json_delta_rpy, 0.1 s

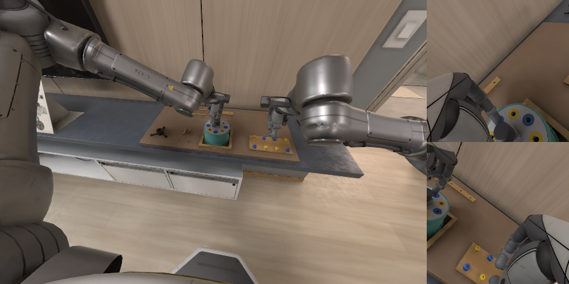R 517 -120 168, 0 0 -100, 100 0 0, 3, tips 17 37 122, 18 65 124, 7 47 80, -11 43 71. L 616 74 118, -2 0 -100, -97 24 2, 20, tips 14 -26 134, 17 -76 135, 7 -47 80, -11 -44 71. Base. Head 9 45. Camera 135 13 480, 69 11 -71, 15 -99 0

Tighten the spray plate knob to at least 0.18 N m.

{"right": {"position": {"x": -0.3, "y": -0.6, "z": 0.1}}, "left": {"rotation": {"roll": 0.1, "pitch": 0.0, "yaw": 11.9}}}
